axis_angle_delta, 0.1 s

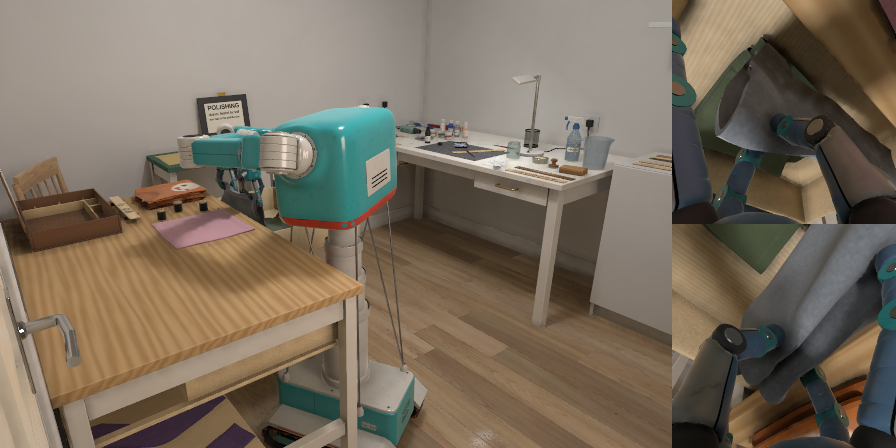R 588 -180 829, 3 5 -100, 48 87 6, 9, tips 0 -9 122, 77 0 121, 0 14 121, -75 0 122. L 398 -62 841, 7 -5 -100, 50 87 0, 4, tips 0 -4 120, 83 0 119, 0 -21 121, -75 0 121. Base. Camera -637 1358 1383, 41 -84 -35, -90 -43 -2

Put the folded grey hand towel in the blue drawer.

right position: 0.2 0.0 -2.0; rotation: -0.35 -0.81 -0.47 0.3; gripper: 0.0; thumb: 0.0 1.4 -0.9; index: -0.2 0.0 0.1; middle: 0.0 -2.0 -1.1; ring: 0.0 0.0 0.0
left position: 0.0 0.2 -2.2; rotation: 0.05 0.67 -0.74 0.3; gripper: 0.0; thumb: 0.0 -1.1 -0.8; index: 0.0 0.0 0.0; middle: 0.0 1.6 -0.8; ring: 0.0 0.0 0.0
base: 0.0 0.0 0.0
